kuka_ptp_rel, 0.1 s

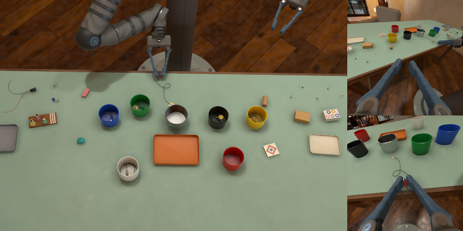R joints 44 54 -113 142 37 -149 -1, 340 -284 819, 77 -35 -54, -41 -91 0, 9. L joints -17 84 -12 127 142 -22 106, 424 228 943, 45 -79 -42, -88 -47 -5, 23. Camera 1294 -753 2422, -41 24 -88, 45 89 3

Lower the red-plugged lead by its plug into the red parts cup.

R: GRIP(6.0)
